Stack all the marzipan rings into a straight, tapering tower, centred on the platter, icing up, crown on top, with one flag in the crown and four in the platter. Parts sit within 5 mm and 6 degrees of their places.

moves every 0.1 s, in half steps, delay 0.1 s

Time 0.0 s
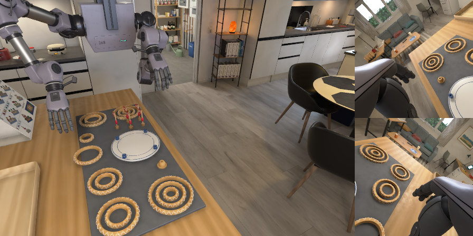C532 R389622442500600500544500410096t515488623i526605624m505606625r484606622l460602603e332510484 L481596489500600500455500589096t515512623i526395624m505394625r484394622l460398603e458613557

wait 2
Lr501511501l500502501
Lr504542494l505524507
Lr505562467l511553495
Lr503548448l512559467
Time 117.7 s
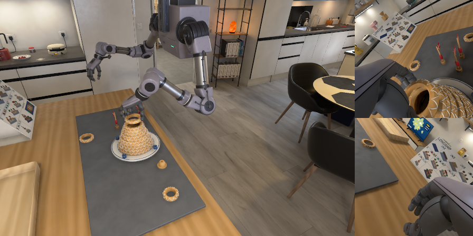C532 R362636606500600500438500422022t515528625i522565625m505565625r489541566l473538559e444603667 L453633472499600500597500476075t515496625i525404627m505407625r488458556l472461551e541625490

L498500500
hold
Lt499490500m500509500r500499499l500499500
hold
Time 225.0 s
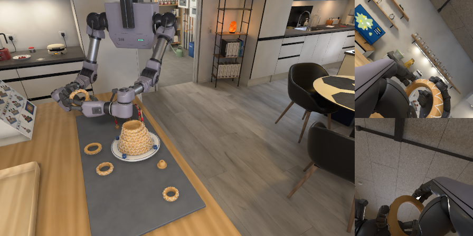C532 R388612479573500432490401489086t515498624i525598626m505598626r488543556l472540550e356625591 L391612475422499563562511577090t515508624i525401627m505405625r489460565l473462559e466609542

Rt502510501i502495501m498495500 Lr500500497l500500497
Ri502495501m498495500 Lm500507500r500500497
Ri502495501m498495500 Lr500500497l500500498
Ri502495501m498495500 Lr500500497l500500498
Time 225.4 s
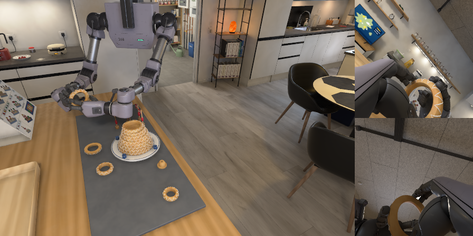C532 R388612479573500432490401488086t515497624i525598626m505598626r488543556l472540550e356625591 L391612475422499563562511577088t515506625i525403627m505405625r489460561l473462555e466609542

Ri502495501m498496501 Lr500499497l500499498
Rt501504500i501498500m499498500
Rt500499500i500501500m500500499 Lr500499498l500499498
Rm500501500
hold
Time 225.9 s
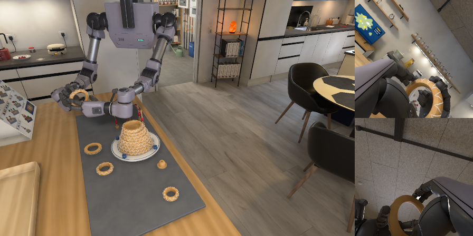C532 R388612479573500432490401488090t514495624i525600625m505600625r488543556l472540550e356625591 L391612475422499563562511577087t514506625i525403627m505405625r488459557l473461552e466609542

Rt500500501i500501500m500501500 Lr500499499l500499499
Rt500499500i500502500m500501500
Rt501494499i500503500m500505500r500499502l500499501
Rt501493498i500504499m500506500r500499505l500499504
Rt500495499m500504500r500499505l500499505
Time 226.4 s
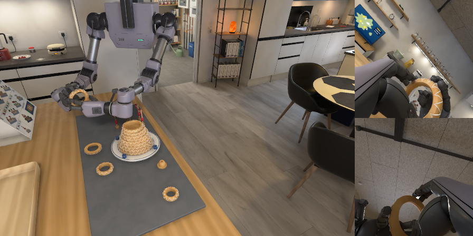C532 R388612479573500432490401489096t515491624i526604625m505604626r488543557l472540551e356625591 L391612475422499563562511577086t515505625i525402627m505405625r488458556l472460551e466609542

Ri500501500m500501500r500499505l500499505
Rm500499500r500499505l500499504
Rr500499504l500499504
R494500507r500499503
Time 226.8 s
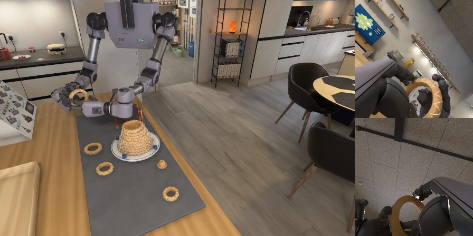C532 R388612479573500432490401489096t515488623i526605625m505606625r489541564l473538557e356625591 L391612475422499563562511577086t515504625i525402627m505405625r488458556l472460551e466609542

R486500515
R473500524
R466500531 Lt500492501i500501500m500508500r500499500
R460500538
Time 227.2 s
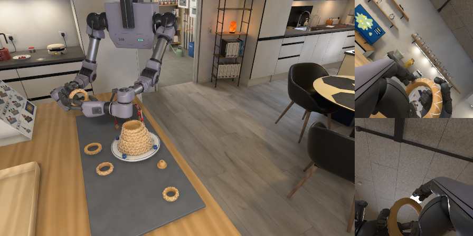C532 R385612483573500432490401488096t515488623i526605625m505606625r489540566l473538559e351624596 L391612475422499563562511577086t515504625i525402627m505405625r488458556l472460551e466609542

R458500539
R469500527
R487500511 Lt500490502i500502501m500509500
hold
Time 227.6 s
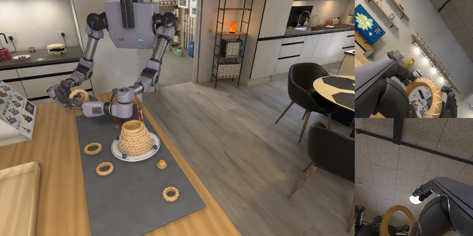C532 R377612489573501432490401488096t515488623i526605625m505606625r489540566l473538559e345622601 L391612475422499563562511577086t515505625i525403627m505405625r488457556l472460551e466609542

hold
L525508498491506487500
L550518496481512477500
L568522492473516469500
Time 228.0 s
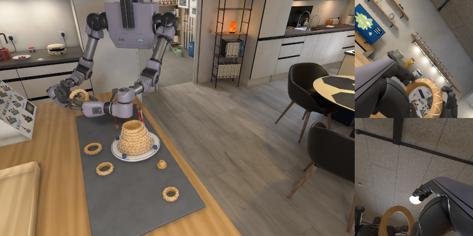C532 R377612489573500432490401488096t515488623i526605625m505606625r489540566l473538559e345622601 L394613475424506565565510575085t514505625i525403627m505405625r488457556l472460551e468608540

R500500500 L567522494467518465500
L565520495461520464500
L561518496461520464500
L556516497461520466500
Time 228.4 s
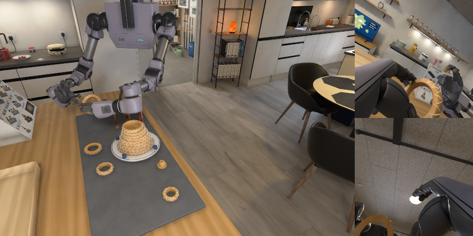C532 R377612489573500432490401489096t515488623i526605625m505606625r489540566l473538559e345622601 L409619474438540568577510564085t514505625i525403627m505405625r488457556l472460551e472606536

L554518499461520468500
L553518501458520469500
L551518500456520471500
L551518500456520471500
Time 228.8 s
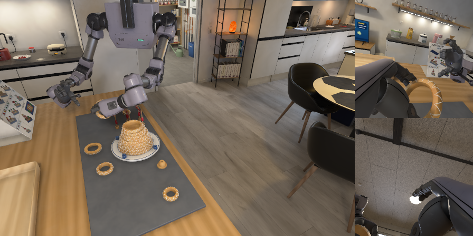C532 R377612489573500432490401489096t515488623i526605625m505606625r489540566l473538559e345622601 L421624474460571558587508550085t514505625i525403627m505405625r488457556l472460551e472605535

L551520502457520473500
L555522503455522475500
L557524504454520476500
L561524503454520478500
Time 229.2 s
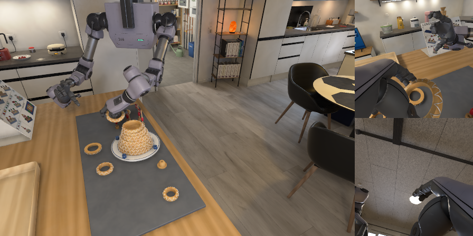C532 R377612489573500432490401489096t515488623i526605625m505606625r489540566l473538559e345622601 L434629473483592535594504534085t514505625i525403627m505405625r488457556l472460551e470609540

L567528504453520480500
L565528504459518484500
L559526502466514488500
L535516500481508493500
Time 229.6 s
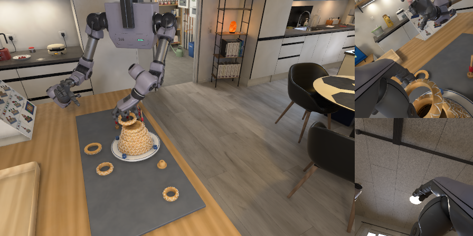C532 R377612489573500432490401488096t515488623i526605625m505606625r489540566l473538559e345622601 L448635472498600505598501521085t514505625i525403627m505405625r488457556l472460551e474615547

hold
hold
hold
R521514497502494509500t500502501i500496501m500499500 L526490496
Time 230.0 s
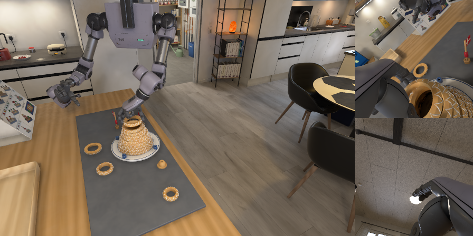C532 R377612489573500432490401489096t515488623i526605625m505606625r489540566l473538559e345622601 L451637472500600500598500519085t514505625i525403627m505405625r488457556l472460551e475616548

R545528494505488520500t500505501i499493501m500495500 L549480491t500491501
R568538492507482531500t500508501i499491500m500492500 L563474487
R574542491507476541500t500509501i499491500m500490500 L554476489
R572544491503474546500t500510500i499491500m500490500 L532486494
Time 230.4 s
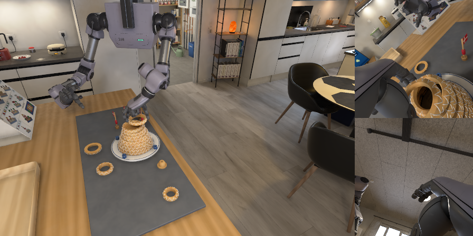C532 R388619488578515440507401485087t515495624i525595625m505599625r489540566l473538559e352624596 L460633470500600500598500519085t514505625i525404627m505405625r488457556l472460551e485615545

R570542490498474549500t500510500i499490500m500490500
R568542492494474550500t500510500i499489500m500489500
R568540492490474549500t500510500i499489500m500489500
R570542492485476546500t500511500i499490500m500489500
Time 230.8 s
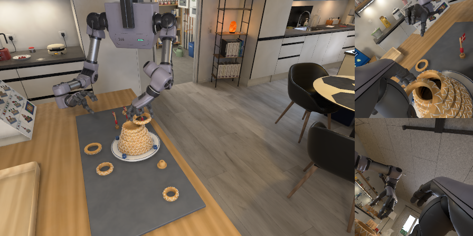C532 R403628487579541454542410492061t515508625i524582626m505585625r489540566l473538559e363625587 L463632470500600500598500519085t514505625i525404627m505405625r488457556l472460551e487615544

R574544493481476545500t500510500i499490500m500490500
R576546494478476540500t500510500i499495500m500490500
R576548494474476537500t500508500i500496500m500495500
R569544494476480529500t500503500m500496500
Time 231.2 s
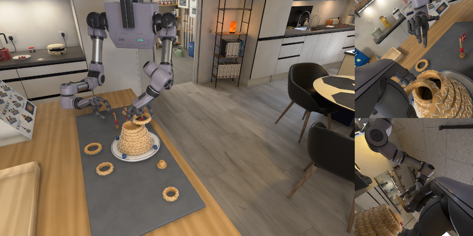C532 R418638486571557460567427514036t515520625i523572626m505572626r489540566l473538559e379625577 L463632470500600500598500519085t514505625i525404627m505405625r488457556l472460551e487615544

R557534495483486520500m500499500
R532520497t500504499i500496499m500496499r500500499l500500499
Rt500501500i500499500m500499500r500499500l500499500
Rt500501500
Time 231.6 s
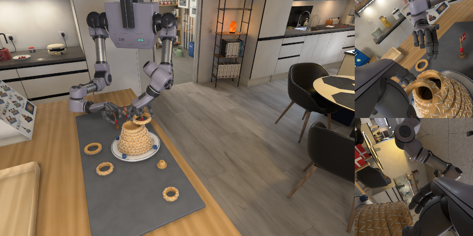C532 R428645485568561459573437527029t515524624i522568625m505569625r489540565l473538559e386623574 L463632470500600500598500519085t514505625i525404627m505405625r488457556l472460551e487615544

Rr500500501
R500502498
R505510489
R509520480
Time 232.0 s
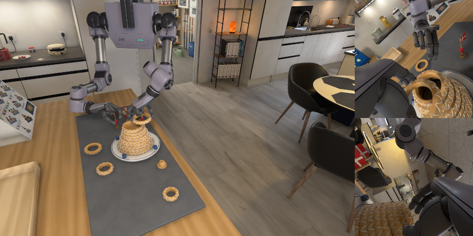C532 R428646484568562459573437527030t515524624i522569626m505569625r489540566l473537559e386623573 L463632470500600500598500519085t514505625i525404627m505405625r488457556l472460551e487615544

R513522482
R513522491500500502500
R512516495
R510508494
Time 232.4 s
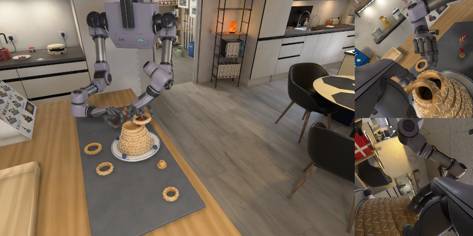C532 R430650482567562459574438527030t515524624i522569626m505569625r489540566l473537559e388621570 L463632470500600500598500519085t514505625i525404627m505405625r488457556l472460551e487615544

R507502496
R507500498
R507500498
R507500498
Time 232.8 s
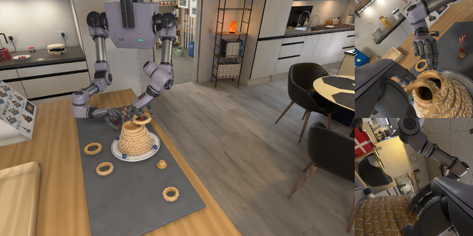C532 R432650481567562459574438527030t515524624i522569626m505569625r489540566l473537559e389621569 L463632470500600500598500519085t514505625i525404627m505405625r488457556l472460551e487615544

R507500498
R507500498
R505500497
hold
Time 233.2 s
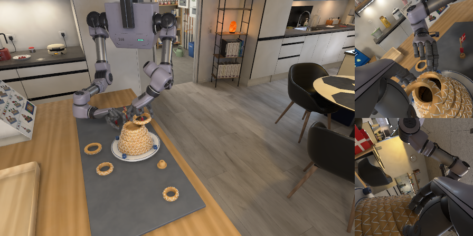C532 R433650480567562459574438527030t515524624i522569626m505569625r489540566l473537559e390621569 L463632470500600500598500519085t514505625i525404627m505405625r488457556l472460551e487615544

hold
hold
R493492504
R483484510
R469474517
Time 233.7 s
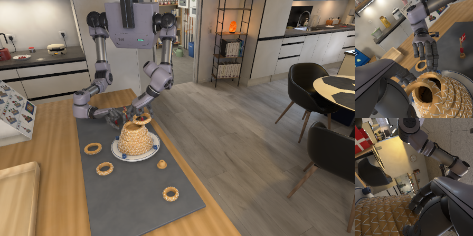C532 R432649481567562459574438527030t515524624i522569626m505569625r489540566l473537559e389621570 L463632470500600500598500519085t514505625i525404627m505405625r488457556l472460551e487615544

R460470519502502500500 L498500501
R453478499508510510500 L478510505501500502500
R448494475515520522500 L456520510503500503500
R449504465522528530500 L444524511505500503500
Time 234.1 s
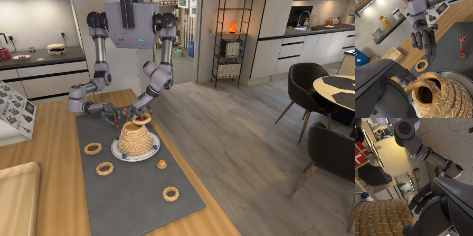C532 R424645482562567458578441521030t515524624i522569626m505569625r489540566l473537559e385623573 L460633471499600501598501519085t514505625i525404627m505405625r488457556l472460551e483616546

R455510466527534533500 L449522508505500505500
R461514468531536532500 L469516507
R464514469532536530500 L491506502
R466514469534536529500
